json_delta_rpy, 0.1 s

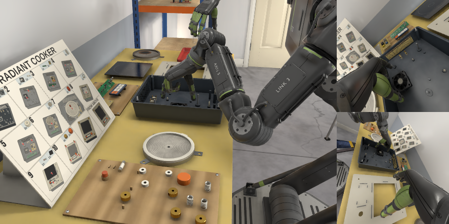R 382 -321 200, 1 0 -100, 53 85 1, 96, tips 15 -12 123, 21 106 124, 4 106 125, -13 107 122, -28 104 102. L 444 41 66, -1 0 -100, -100 0 1, 62, tips 15 7 124, 15 -97 126, 6 -43 74, -10 -40 66, -22 -40 59. Base. Camera 298 963 506, 17 -87 -47, -98 -19 0

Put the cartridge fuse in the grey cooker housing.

{"left": {"position": {"x": 3.0, "y": 10.8, "z": 10.6}, "grip": 0.49, "thumb": {"thumb_x": 0.1, "thumb_y": -3.6, "thumb_z": 0.3}, "index": {"index_x": 0.3, "index_y": 4.2, "index_z": -0.1}}}
